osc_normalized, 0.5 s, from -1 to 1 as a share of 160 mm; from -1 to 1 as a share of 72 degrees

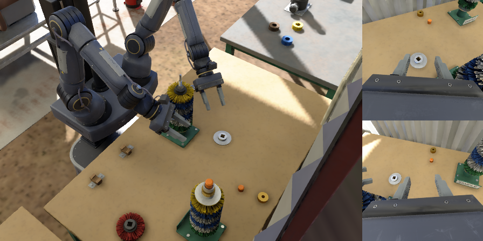R 549 -129 949, 73 31 -61, 39 -92 0, 55. L 536 104 867, 68 -42 -60, -53 -85 0, 55. Base. Camera 971 -731 1894, -37 52 -77, 81 59 0

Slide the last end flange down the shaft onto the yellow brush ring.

[0.000, 0.000, 0.000, 0.000, 0.000, 0.000, 0.00, 0.227, -0.061, -0.482, -0.005, -0.005, -0.059, 0.00, 0.000, 0.000, 0.000]
